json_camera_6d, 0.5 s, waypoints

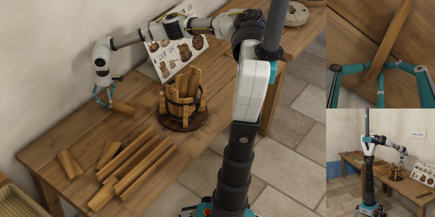R -274 -19 2035, 0 71 71, -53 60 -60, 19, tips 0 -19 198, 13 7 197, -12 7 198. Base. Camera 1459, 0 -70 -71
{"arm": {"position": [-0.274, -0.019, 2.035], "rotation": [0.849, 0.377, -0.371, -0.529, 0.600, -0.600], "gripper": 0.019, "thumb": [0.000, -0.019, 0.198], "index": [0.013, 0.007, 0.197], "middle": [-0.012, 0.007, 0.198]}, "base": [0.000, 0.000, 0.000]}

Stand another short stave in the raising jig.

{"arm": {"position": [-0.274, -0.019, 2.035], "rotation": [0.849, 0.377, -0.371, -0.529, 0.600, -0.600], "gripper": 0.000, "thumb": [0.000, -0.006, 0.195], "index": [0.000, -0.002, 0.193], "middle": [0.000, -0.002, 0.193]}, "base": [0.000, 0.000, 0.000]}
